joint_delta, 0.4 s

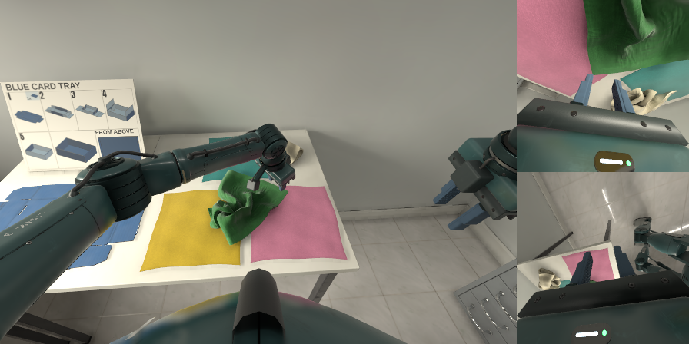R joints 65 83 -54 131 91 -97 -43, 338 -331 1030, 10 -1 -100, -100 0 -10, 40. L joints 69 2 -84 62 58 -69 11, 569 -56 853, 29 -15 -94, 76 64 13, 36. Torso joints 419. Base. Head 0 45. Camera 111 0 1350, 71 0 -70, 0 -100 0

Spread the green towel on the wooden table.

L472475532433490529598500 B500500500 E500500
